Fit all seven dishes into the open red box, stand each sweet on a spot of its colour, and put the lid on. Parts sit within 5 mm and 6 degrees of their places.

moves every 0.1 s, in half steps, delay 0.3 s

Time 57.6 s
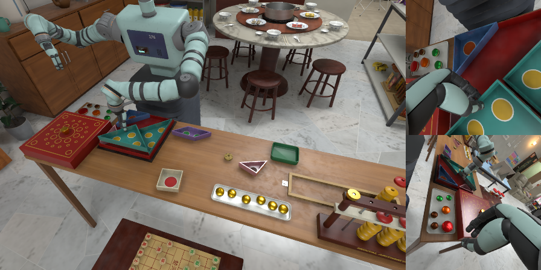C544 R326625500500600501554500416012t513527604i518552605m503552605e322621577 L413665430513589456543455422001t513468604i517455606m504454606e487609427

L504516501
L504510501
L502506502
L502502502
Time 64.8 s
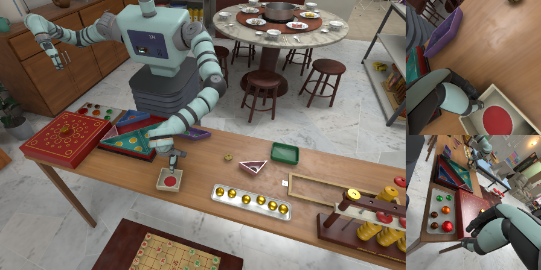C544 R326625499500600501554501416012t513527604i518552605m503552605e322621577 L471674380494592462487462409000t513467604i517454605m503454605e513611429

L494430513500504500500
L483438528500510500500
L473452542500516500500
L460470556500524500500t500491497m501502499
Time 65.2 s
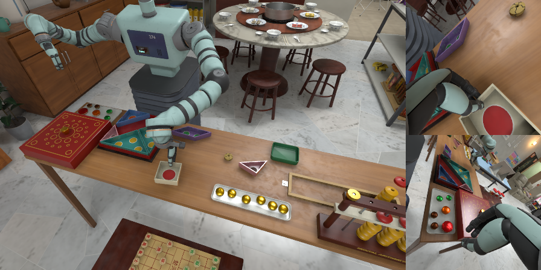C544 R326625499500600501554501416012t513527604i518552605m503552605e322621577 L470662380494592462486462409000t513467604i517454605m503454605e515605429

L450484569502528500500
L445492578502532500500
L442496582500534500500
L440498581500534502500
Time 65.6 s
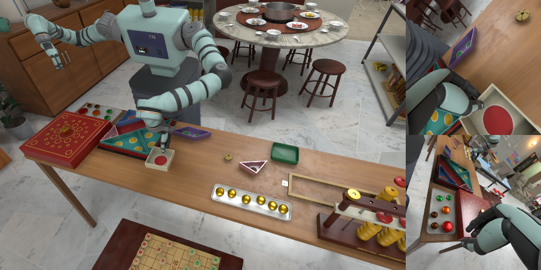C544 R326625500500600501554501416012t513527604i518552605m503552605e322621577 L463654390489592463473461412000t513467604i517454605m503454605e517600428

L442498582502534502500
L442498582502534500500
L442498582502532500500
L442498580502532500500
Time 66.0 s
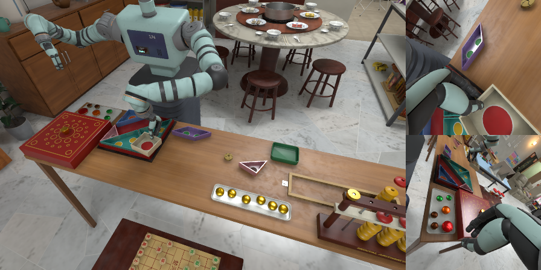C544 R326625500500600501554501416012t513527604i518552605m503552605e322621577 L449653408480592467451461422000t512467604i517454605m504454605e513600427

L442496580500534502500
L444498580500534502500
L445500576502532500500
L453510565502528500500
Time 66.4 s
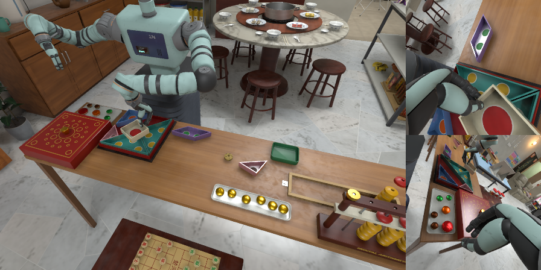C544 R326625500500600501554501416012t513527604i518552605m503552605e322621577 L436653425473592473433462436000t512467604i517454605m504454605e503601425

L463520555500522502500
L475526540500516502500e466536511
L486526524500510502500
L494522511
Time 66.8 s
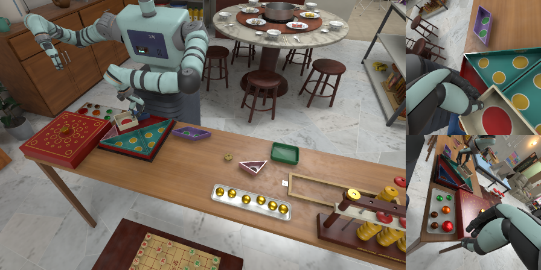C544 R326625500500600501554500416012t513527604i518552605m503552605e322621577 L424655441468593480420462453000t512467604i517455605m504454605e489603425

L499516504
hold
hold
hold
